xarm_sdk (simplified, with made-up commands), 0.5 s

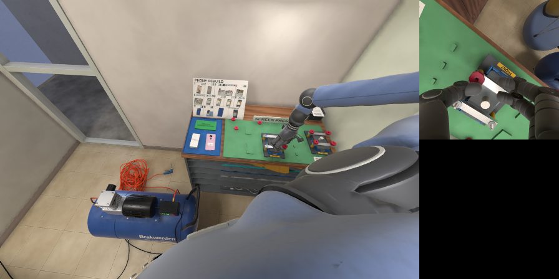R 411 -703 82, 0 -1 -100, 1 100 -1, 28, tips 0 -25 159, 15 25 160, -15 26 160. Base. Head -28 52. Camera 119 -45 878, 54 -28 -79, -47 -88 0
arm.set_servo_cartesian([410.7, -703.1, 81.7, -179.7, 0.1, 179.5])
arm.set_gripper_position(157)
arm.move_thumb(0.0, -25.2, 158.5)
arm.move_index(15.2, 25.2, 160.1)
arm.move_middle(-15.2, 25.5, 160.3)
base.move(0.0, 0.0, 0.0)
head.move(-28.0, 52.0)

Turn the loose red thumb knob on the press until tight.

arm.set_servo_cartesian([384.3, -697.4, 77.9, -180.1, 0.1, 179.6])
arm.set_gripper_position(180)
arm.move_thumb(0.0, -29.8, 161.3)
arm.move_index(15.2, 25.1, 160.1)
arm.move_middle(-15.2, 24.7, 160.1)
base.move(0.1, 0.1, 0.0)
head.move(-27.9, 52.0)
